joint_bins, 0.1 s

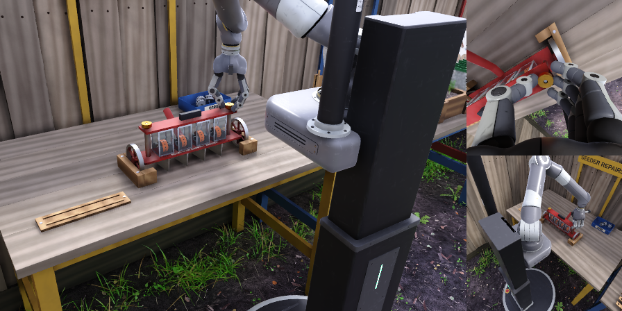R joints -50 53 -60 114 44 61 59, 553 25 180, 0 0 -100, -48 -88 0, 26, tips 0 -23 176, 30 20 177, 0 26 179, -30 18 177. Torso joints 900. Base. Camera -634 756 719, 74 -48 -47, -52 -85 4

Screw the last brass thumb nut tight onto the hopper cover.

124 135 121 128 133 136 160 18 128 130 127 128 128 128 128 128 128 128 128 128 128 128 128 128
